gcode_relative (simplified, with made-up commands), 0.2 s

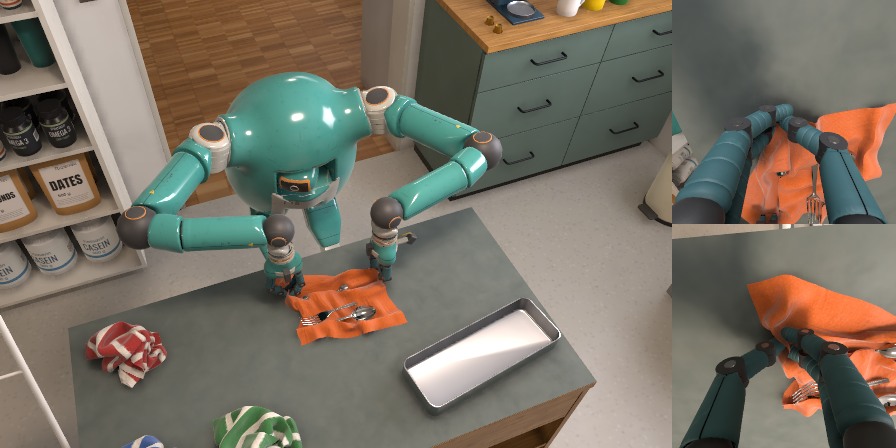R 440 -140 885, -1 1 -100, -2 100 1, 0, tips 0 -7 146, 12 5 148, -12 7 148. L 466 98 884, -1 0 -100, 100 -3 -1, 0, tips 0 1 144, 12 2 145, -12 -3 147. Base. Camera 1274 -280 2101, -62 20 -76, 32 95 -1

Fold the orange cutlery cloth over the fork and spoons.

T1 G91 G1 X0.2 Y1.6 Z0.2
T2 G91 G1 X-0.5 Y-0.9 Z-0.6 A-0.2 B0.0 C-0.1 S0.0
